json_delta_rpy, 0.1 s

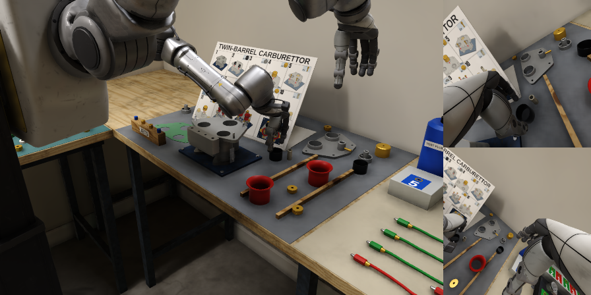R 502 -460 308, 0 0 -100, 100 0 0, 104, tips 9 -10 133, 25 112 135, 7 113 135, -11 113 131. L 577 -248 52, 0 0 -100, -100 -9 0, 31, tips 13 -18 134, 16 -83 135, 6 -47 80, -11 -43 72. Base. Camera -285 -764 537, 68 58 -45, 64 -77 -2

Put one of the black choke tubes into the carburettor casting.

{}
